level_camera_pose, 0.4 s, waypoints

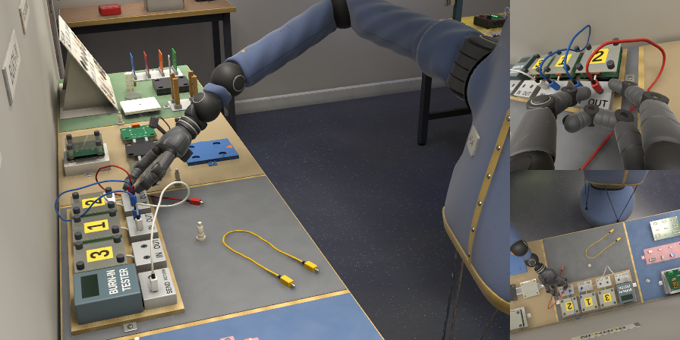R -302 664 1342, -60 53 -60, -45 39 80, 0, tips 0 -18 170, 15 31 178, -15 -25 119. Base. Camera 720, -2 42 91, 100 4 0
R425666585440553440455539580000t500500500i500500500m500500500 B500500500

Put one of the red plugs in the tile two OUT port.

R424666583439553441454538581000t500501500m500500499
